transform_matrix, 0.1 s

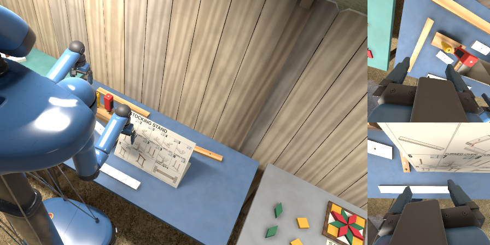R 385 -254 192, 0 0 -100, 0 -100 0, 94. L 605 84 297, 0 0 -100, 0 -100 0, 94. Base. Camera -498 -625 1544, 63 5 -77, 26 -95 15
right matrix: 1.000 0.000 0.000 0.385 0.000 -1.000 0.000 -0.254 0.000 0.000 -1.000 0.192; gripper: 0.094
left matrix: 1.000 0.000 0.000 0.605 0.000 -1.000 0.000 0.084 0.000 0.000 -1.000 0.297; gripper: 0.094
base: 0.000 0.000 0.000

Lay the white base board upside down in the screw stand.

right matrix: 0.997 0.079 0.000 0.380 0.079 -0.997 0.000 -0.251 0.000 0.000 -1.000 0.184; gripper: 0.077
